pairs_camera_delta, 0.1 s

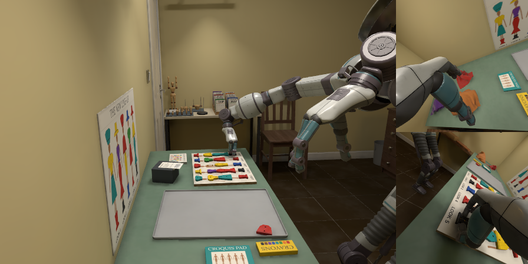R 212 142 1855, 2 97 24, 2 24 -97, 11, tips 24 37 133, 26 81 135, 9 55 82. L 282 59 680, 0 97 25, 93 -9 35, 119, tips 22 14 152, 30 -130 154, 6 -130 154. Base. Camera 645, -2 -96 -26

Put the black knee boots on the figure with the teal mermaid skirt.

R: position x=+0 y=+0 z=+0 grip=+5 thumb thumb_x=+0 thumb_y=-3 thumb_z=+0 index index_x=+0 index_y=+4 index_z=+0 middle middle_x=+0 middle_y=+0 middle_z=+0 | base forward=+0 left=+0 turn_left=+0.0
